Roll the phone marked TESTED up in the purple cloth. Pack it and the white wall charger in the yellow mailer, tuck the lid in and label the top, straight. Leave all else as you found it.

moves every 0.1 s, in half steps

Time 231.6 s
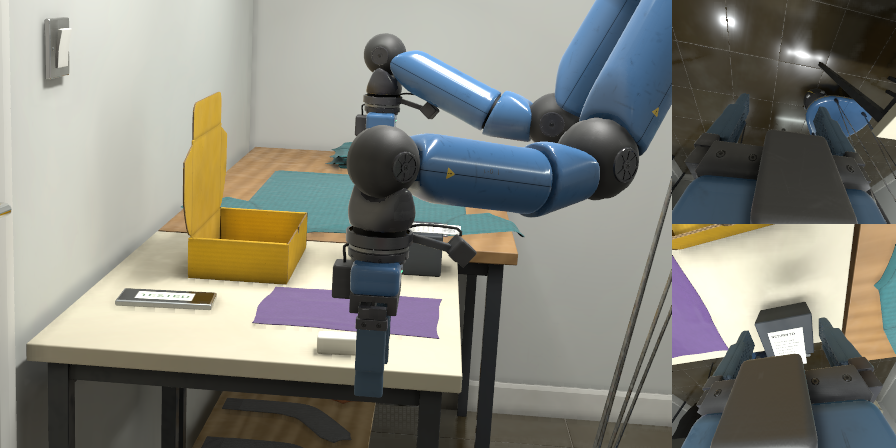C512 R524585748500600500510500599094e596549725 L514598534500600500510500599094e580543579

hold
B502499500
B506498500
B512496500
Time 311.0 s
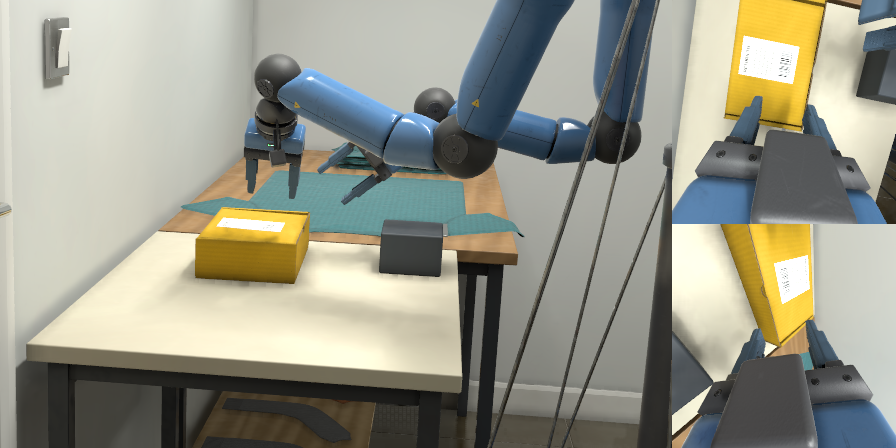C512 R502587751424564505436423504060e626557744 L477584720496587550600508494060e550552659

done
